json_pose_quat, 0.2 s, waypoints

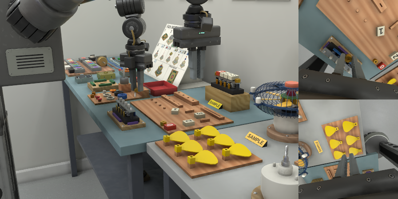R 450 -351 1074, 0 0 -100, -100 -7 0, 8. L 385 4 961, 0 0 -100, 58 -81 0, 19. Base. Camera 69 -1175 1274, 28 92 -28, 95 -30 -3
{"right": {"position": [0.450, -0.351, 1.074], "rotation": [0.001, -0.731, 0.682, 0.000], "gripper": 0.008}, "left": {"position": [0.385, 0.004, 0.961], "rotation": [0.002, 0.952, 0.305, 0.000], "gripper": 0.019}, "base": [0.000, 0.000, 0.000]}

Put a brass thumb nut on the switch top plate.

{"right": {"position": [0.450, -0.350, 1.073], "gripper": 0.009}, "left": {"position": [0.364, 0.023, 0.961], "rotation": [0.000, 0.848, 0.530, 0.000], "gripper": 0.000}}
